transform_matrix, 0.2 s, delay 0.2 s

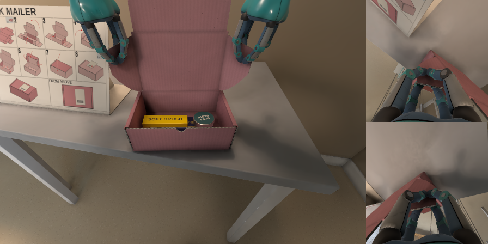R 516 -163 982, 7 12 -99, -99 -12 -9, 2, tips 0 -7 122, 8 0 123, 0 8 123, -8 0 123. L 522 138 982, 7 -10 -99, 98 -17 8, 2, tips 0 8 122, 8 0 123, 0 -7 123, -8 0 123. Base. Head -2 42. Camera 160 -3 1100, 75 -3 -66, -4 -100 0
right matrix: 0.127 -0.989 0.071 0.516 -0.985 -0.118 0.123 -0.163 -0.114 -0.086 -0.990 0.982; gripper: 0.002; thumb: 0.000 -0.007 0.122; index: 0.008 0.000 0.123; middle: 0.000 0.008 0.123; ring: -0.008 0.000 0.123
left matrix: 0.175 0.982 0.066 0.522 0.980 -0.167 -0.104 0.138 -0.091 0.083 -0.992 0.982; gripper: 0.002; thumb: 0.000 0.008 0.122; index: 0.008 0.000 0.123; middle: 0.000 -0.007 0.123; ring: -0.008 0.000 0.123
base: 0.000 0.000 0.000
head: -0.040 0.725

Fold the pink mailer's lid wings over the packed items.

right matrix: -0.177 -0.979 0.102 0.505 -0.978 0.186 0.089 -0.152 -0.107 -0.084 -0.991 0.983; gripper: 0.000; thumb: 0.000 0.004 0.115; index: -0.009 0.000 0.111; middle: 0.000 -0.010 0.111; ring: 0.009 0.000 0.112
left matrix: -0.121 0.988 0.101 0.511 0.989 0.129 -0.074 0.127 -0.086 0.091 -0.992 0.982; gripper: 0.000; thumb: 0.000 -0.005 0.115; index: -0.012 0.000 0.110; middle: 0.000 0.012 0.110; ring: 0.010 0.000 0.111
